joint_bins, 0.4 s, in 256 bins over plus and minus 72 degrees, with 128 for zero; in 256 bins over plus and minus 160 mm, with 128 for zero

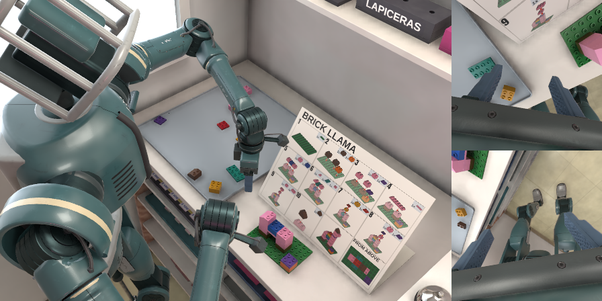R joints 50 38 -59 132 -106 97 -95, 298 -77 214, -7 26 -96, -5 -96 -26, 110. L joints 70 58 -96 115 -110 74 55, 377 243 107, 0 0 -100, -9 -100 0, 73. Torso joints 491. Base. Camera 347 -661 1120, -3 70 -71, 100 3 -1

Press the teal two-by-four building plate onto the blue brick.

128 128 128 128 128 128 128 255 122 141 129 130 125 122 148 169 128 128 128 128
